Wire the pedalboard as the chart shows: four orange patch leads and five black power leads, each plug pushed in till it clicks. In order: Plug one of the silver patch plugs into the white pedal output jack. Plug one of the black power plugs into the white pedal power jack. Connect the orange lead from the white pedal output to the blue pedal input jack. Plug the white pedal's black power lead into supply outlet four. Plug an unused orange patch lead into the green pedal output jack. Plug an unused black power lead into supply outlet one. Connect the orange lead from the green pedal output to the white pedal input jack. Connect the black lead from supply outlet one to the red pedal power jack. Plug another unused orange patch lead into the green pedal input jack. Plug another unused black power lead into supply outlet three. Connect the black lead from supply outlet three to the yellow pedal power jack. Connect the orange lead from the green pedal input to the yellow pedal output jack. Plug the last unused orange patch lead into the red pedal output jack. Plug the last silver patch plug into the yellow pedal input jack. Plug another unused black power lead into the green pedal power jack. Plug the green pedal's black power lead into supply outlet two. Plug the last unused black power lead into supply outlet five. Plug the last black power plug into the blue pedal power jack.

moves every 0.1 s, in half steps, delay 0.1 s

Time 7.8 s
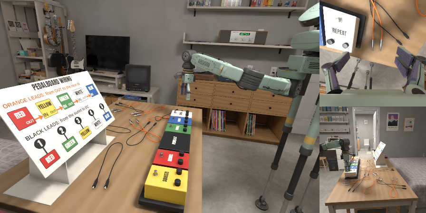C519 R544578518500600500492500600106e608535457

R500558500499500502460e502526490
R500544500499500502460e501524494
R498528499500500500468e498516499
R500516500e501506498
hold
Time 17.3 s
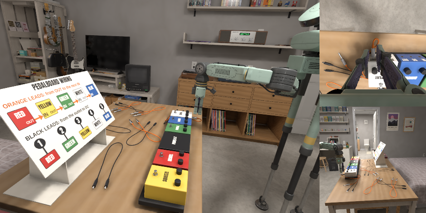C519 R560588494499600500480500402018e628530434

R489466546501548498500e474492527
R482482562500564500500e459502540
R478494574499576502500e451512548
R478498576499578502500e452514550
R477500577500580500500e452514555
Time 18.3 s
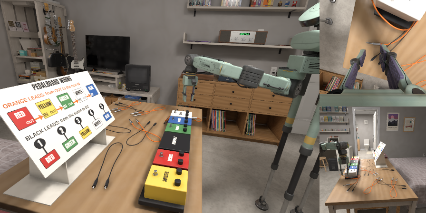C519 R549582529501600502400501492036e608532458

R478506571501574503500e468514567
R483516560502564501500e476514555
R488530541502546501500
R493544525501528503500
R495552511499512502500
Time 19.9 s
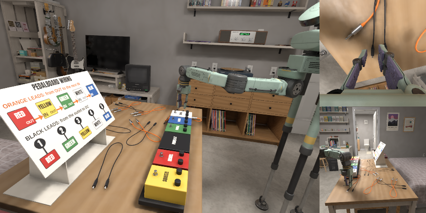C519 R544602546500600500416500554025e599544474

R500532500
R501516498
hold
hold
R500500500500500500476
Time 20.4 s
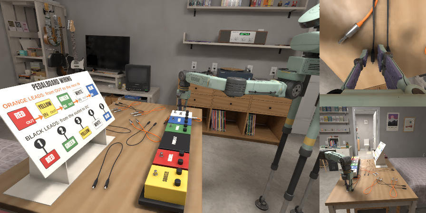C519 R544610546500600501417499556024e599547474

hold
R500500500
hold
hold
hold
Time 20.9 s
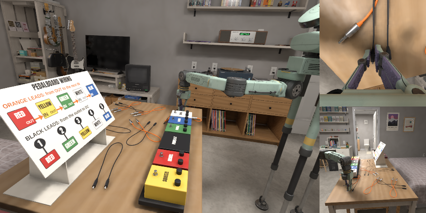C519 R544610546500600501417499556011e599547474

hold
hold
hold
hold
R500488500
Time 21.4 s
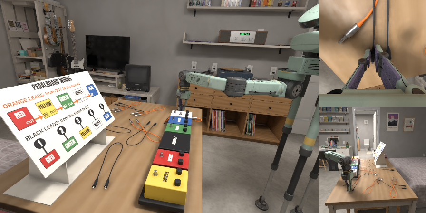C519 R544610546500600501417499556010e599547474

R503476499
R515464492500490500500
R533460482498478499500
R557468469498460499500e522472448
R580482458500446500500
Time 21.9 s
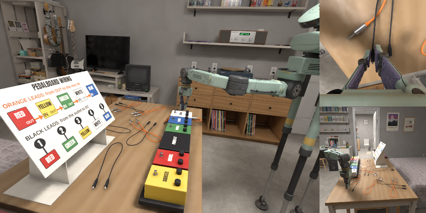C519 R547603544499600500413499549010e600544470

R595492449501436498500
R601496446501430498500e545486419
R601500446500428496500e546486426
R597496444500428496500e551484429
R575484438500428496500e557478432
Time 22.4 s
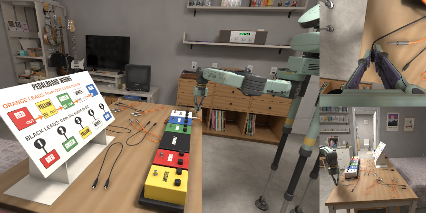C519 R571600531498600500400498493010e611539450

R545472433499428497500
R506456426499426497500
R478450419501428498500
R460456411501428498500e547470465
R452470405499428497500e543474469
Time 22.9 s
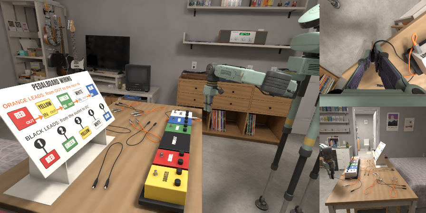C519 R580592513500600500426500433010e626533435

R450486404498432499500e536486475
R449502405500436500500e530496479
R455516426499450502500
R459528450499464502500
R465540475497480501500
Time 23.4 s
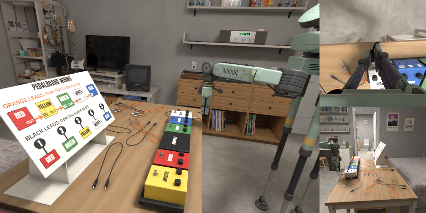C519 R568589489501600501476501403010e635530428

R472544494
R483536503
R489522504
R495510502
hold
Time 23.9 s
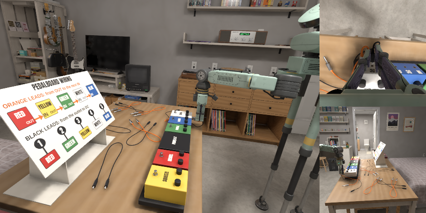C519 R561598486501600500485500401010e631536430

hold
R500496500502502501500
R498494499
R493496501
R488500503e492494507
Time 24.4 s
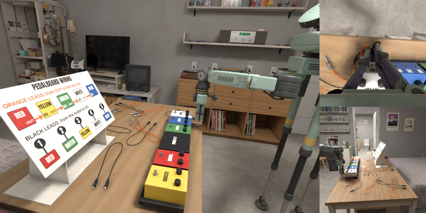C519 R561598486500600500484500401010e631536429

R485502504
R485500504
R482498505
R482498505
R485498504
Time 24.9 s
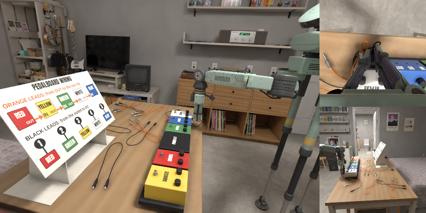C519 R558598486502600500484500401010e629535432

hold
hold
hold
R497498501
R500498500500502504510
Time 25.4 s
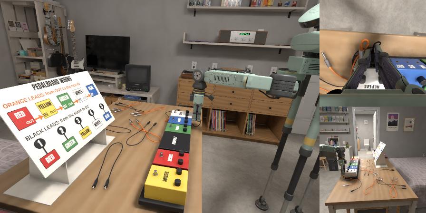C519 R557598487502600500484500401010e628536432

R500498500501502503505
hold
hold
R502498501
R502488501
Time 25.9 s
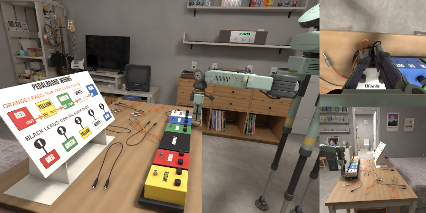C519 R557598487500600500483500401015e629536432

R503474499
R505454498
R506440501500504500500e507468503
R505440509500520500500e503468508
R501452516500536500521e495480511
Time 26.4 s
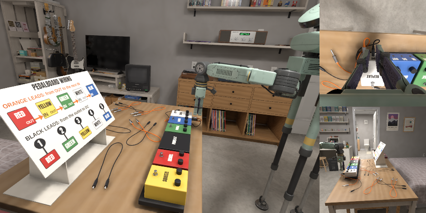C519 R558587487500600500480500402015e630531432

R495470529500556500500e482498516
R489486537500572500500e473508520
R487498542500580500500e469514523
R487500542500584500500e471512524
R487500542500586500500e470512526
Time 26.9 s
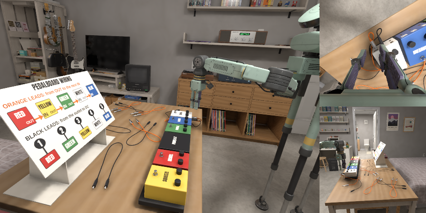C519 R556582496500600501428500430036e625531436

R487500542500586500500e473514525
R488502545502586501500e472514527
R487500542502584501500e474512527
R487500542500586500500e472512531
R487500542499586502500e472514531
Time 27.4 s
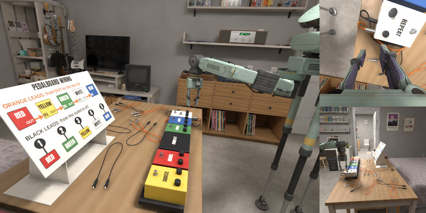C519 R552581507501600501400501502036e617534443

R489500543502586501500e474508532
R489500543500586500500e476506533
R487500542500584500500e474510536
R486500544502586501500e477506535
R487502542502584501500
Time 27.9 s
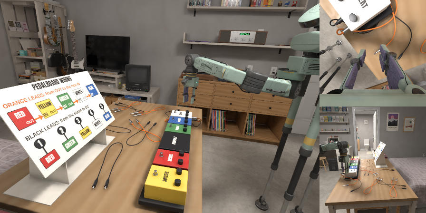C519 R549581519502600501431501573036e610536453

R487500542500584500500
R488506541500580500500
R490514535500570500500e487506527
R493528523500550500500
R495540515501534503500
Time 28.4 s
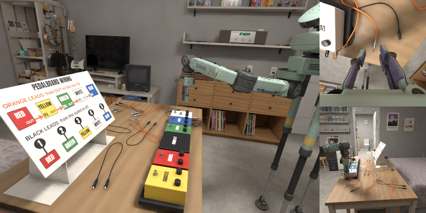C519 R546584529503600500496501600036e604539462

R497552507502516501500
R499552502500504500500
R502542501
R502526501
R500512500
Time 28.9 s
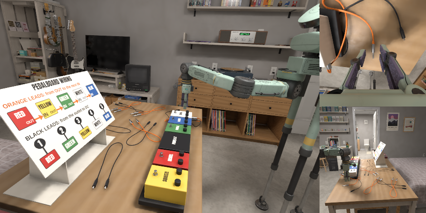C519 R546596530502600500506500600036e603545463

R498504499
hold
hold
R500516500501500503491
R501532503e501510494
R501546503e501518494
